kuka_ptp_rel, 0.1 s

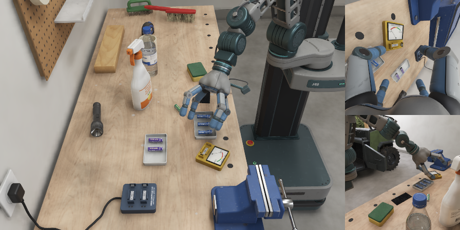R joints 73 -22 12 119 -14 3 26, 491 -507 105, 62 -39 -68, 12 -81 58, 119, tips 0 -68 158, 69 0 157, 0 70 158, -70 0 158. Torso joints 561. Camera 1268 -574 826, -74 -2 -67, 0 100 -3

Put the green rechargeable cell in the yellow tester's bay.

PTP_REL {A1 0.63, A2 1.10, A3 0.45, A4 -3.16, A5 1.13, A6 7.27, A7 -3.28}
GRIP(99.2)
SET_thumb({thumb_x 0.0, thumb_y 4.1, thumb_z 0.0})
SET_index({index_x -3.6, index_y 0.0, index_z 0.1})
SET_middle({middle_x 0.0, middle_y -3.1, middle_z 0.1})
SET_ring({ring_x 2.8, ring_y 0.0, ring_z 0.1})
